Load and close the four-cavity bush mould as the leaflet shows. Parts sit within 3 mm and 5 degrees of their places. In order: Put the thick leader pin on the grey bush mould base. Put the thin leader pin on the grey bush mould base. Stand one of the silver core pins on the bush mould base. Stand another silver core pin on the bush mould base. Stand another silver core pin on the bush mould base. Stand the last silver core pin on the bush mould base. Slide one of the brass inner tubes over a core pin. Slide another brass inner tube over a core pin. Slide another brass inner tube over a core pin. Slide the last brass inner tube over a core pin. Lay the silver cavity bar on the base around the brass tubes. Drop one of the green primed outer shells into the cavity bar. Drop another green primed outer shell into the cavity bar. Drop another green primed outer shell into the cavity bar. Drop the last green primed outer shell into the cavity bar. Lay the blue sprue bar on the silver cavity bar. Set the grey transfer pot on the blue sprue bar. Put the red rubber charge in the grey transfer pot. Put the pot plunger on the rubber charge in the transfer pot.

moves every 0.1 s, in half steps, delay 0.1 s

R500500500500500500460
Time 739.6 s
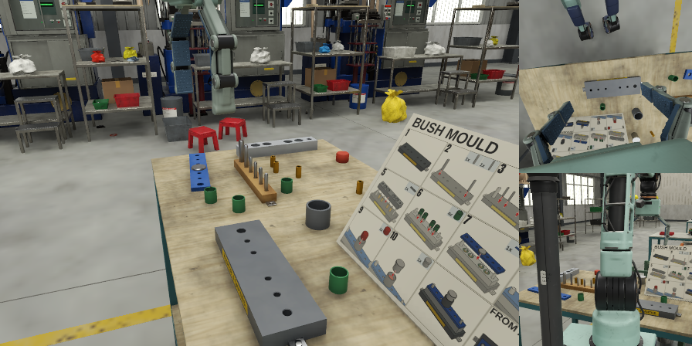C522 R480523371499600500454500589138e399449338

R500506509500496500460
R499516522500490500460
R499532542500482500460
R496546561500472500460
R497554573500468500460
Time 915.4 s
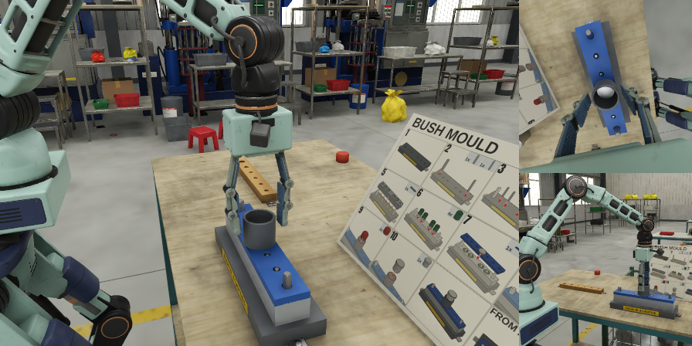C522 R498574386500600499405500469070e427467424

R505450511500498500500
R512456527497492499496
R525472557492482497500
R537490584487474495500e496494550
R542506597486472493500e503500556
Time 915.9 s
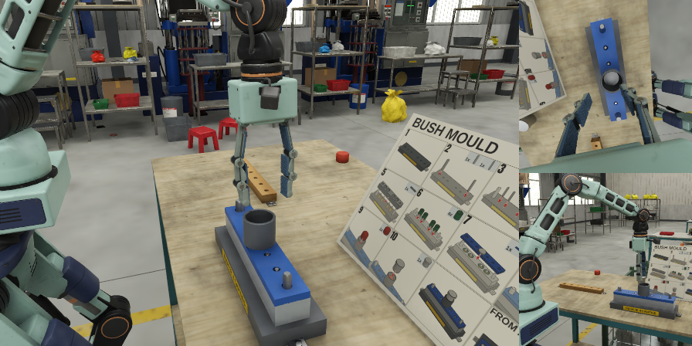C522 R503565397503600494409500458066e424464430

R547514602486470493500
R545516598488470492500
R547518602489470490500
R547518602489470490500
R546516600489470490500
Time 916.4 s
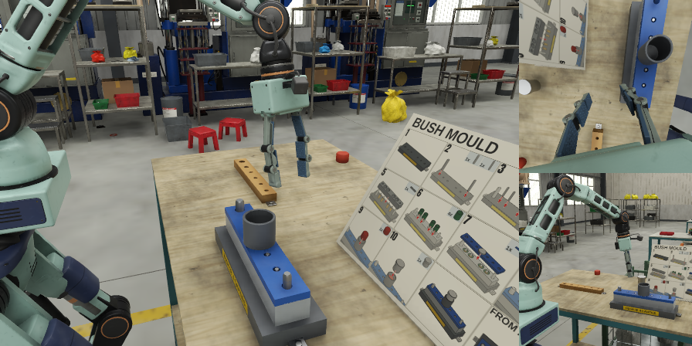C522 R516569424514598484425500434066e426466443

R547516602491468489500
R544516601490470487500
R544516601492470486500
R544516601492470486500
R546516600492470486500
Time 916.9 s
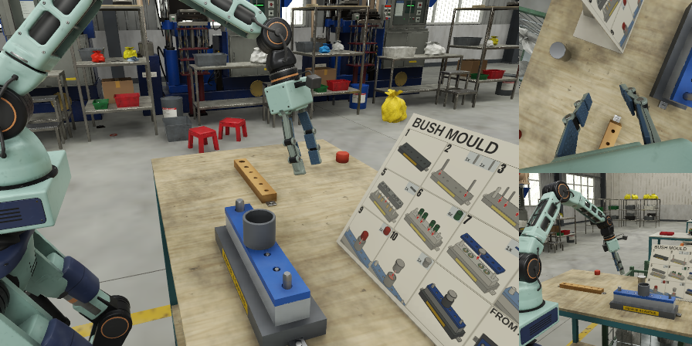C522 R528574452529594482447500415066e428471455

R546516600494470485500e509528546
R547516602495470485500e508530544
R547516602495470485500e511532541
R545516603495468485500e512534538
R545516603497468484500
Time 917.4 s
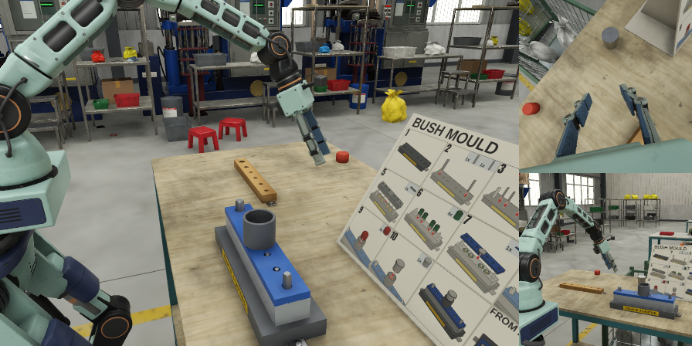C522 R541578479546588487473500404066e432480467

R546516600497470484500
R546516600500470485500
R547516602500468485500
R546516600501468482500
R546516600501470482500
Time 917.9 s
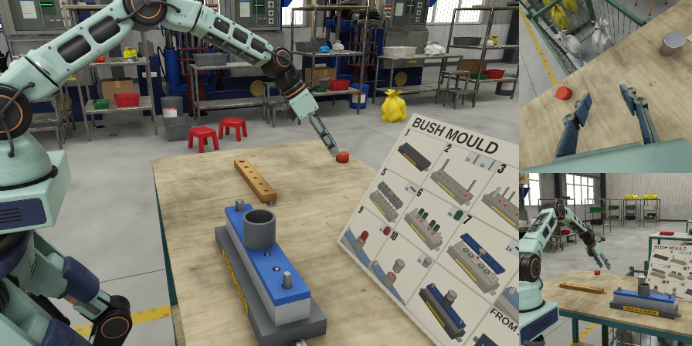C522 R554583506559581501501500400066e437493474

R544516601504470483500
R544514596504470485500
R543512588504472485500
R534510568503478488500
R523508549503484492500
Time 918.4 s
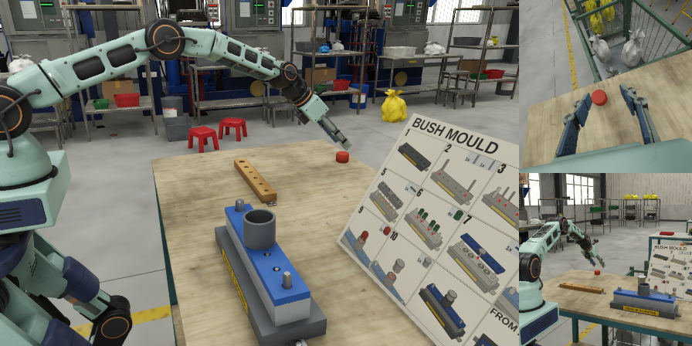C522 R565587531566572518526500404066e444511477

R515504529502490495500
R508502514503496497500
hold
hold
hold
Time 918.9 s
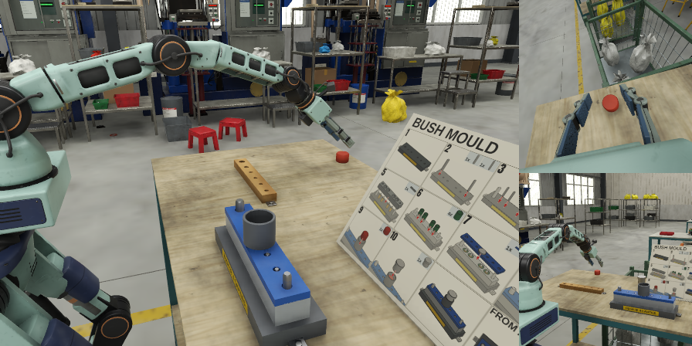C522 R567587535567570522531501405066e446516477

hold
hold
R498516495
R494534492497498499500
R495542493
R499538498
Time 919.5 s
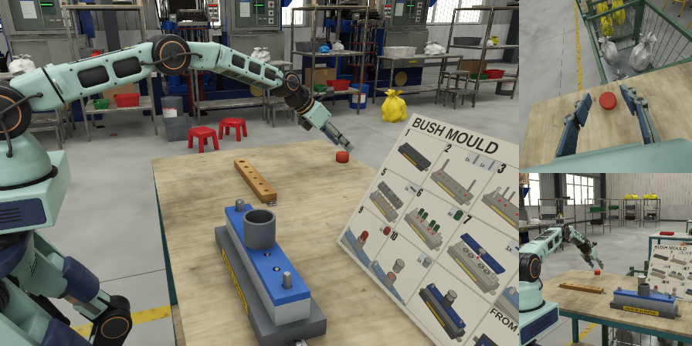C522 R566593534568570522531500405066e446516477

R499522498
R500506500
R500498500
R500500500500500500470
hold
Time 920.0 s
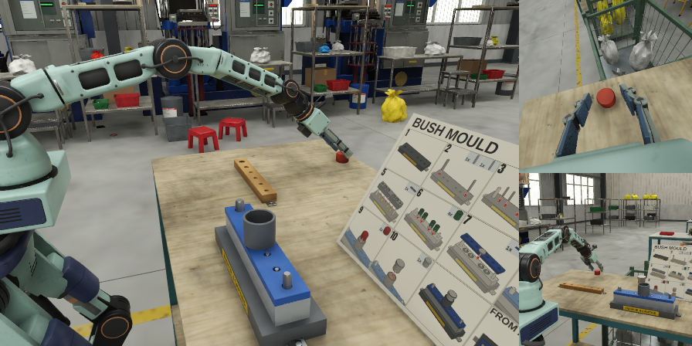C522 R566596534568570522531500405066e446518477

hold
hold
hold
hold
hold
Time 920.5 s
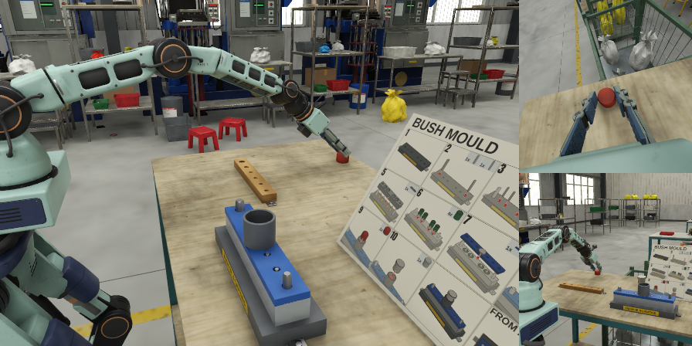C522 R566596534568570522531500405039e446518477

hold
R499488498
R496474491500502500500
R486464467500510500500
R473468442501516502500
R464472422500520500500
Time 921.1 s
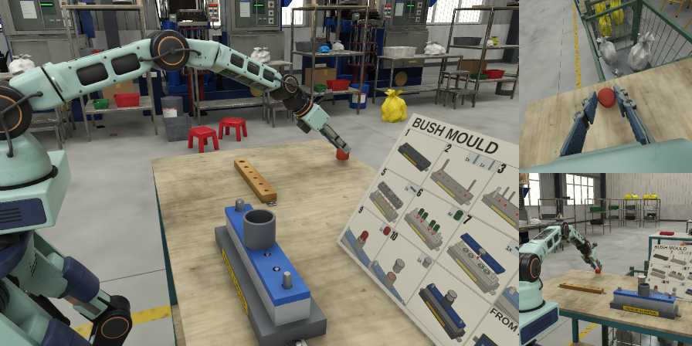C522 R564590529569570519527500404038e442506477

R458476409500524500500e446420517
R456478404499526503500e445432520
R456478404499526503500
R458478403498526501500
R456480406498526501500
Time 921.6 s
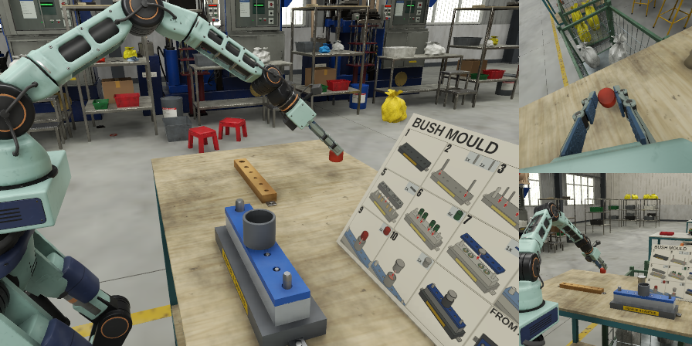C522 R552584504571570504506500400038e429488481

R456478404498526501500
R456480404498526501500
R456480406498526501500
R456478406498526501500
R456478406498524501500
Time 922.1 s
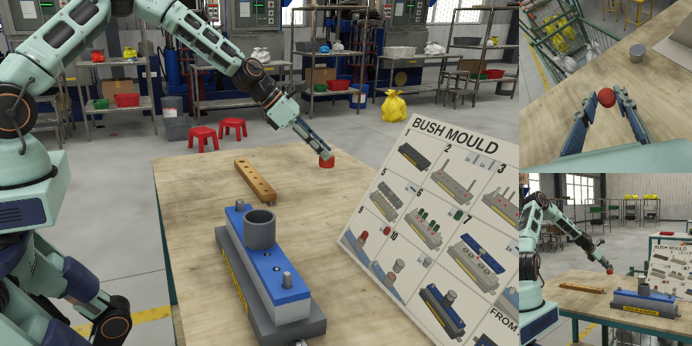C522 R540578479570570487482500402038e417478483

R458478403499526503500
R458480405501526502500
R456480406500526500500
R456478404498526501500
R456478404498526501500
